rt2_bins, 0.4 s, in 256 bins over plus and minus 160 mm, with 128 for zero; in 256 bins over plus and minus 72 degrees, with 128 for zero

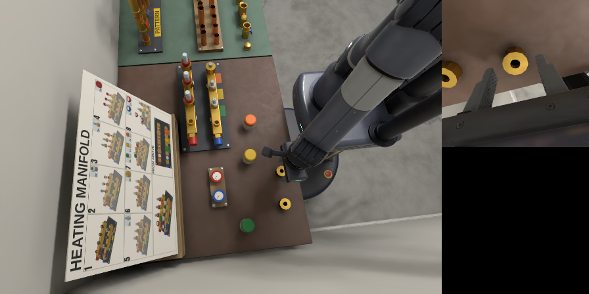R 261 222 48, 0 0 -100, -2 -100 0, 54. Base. Camera 507 369 801, -6 -31 -95, -99 12 3

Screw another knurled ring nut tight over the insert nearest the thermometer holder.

0 128 129 109 128 128 124 196 128 128 128
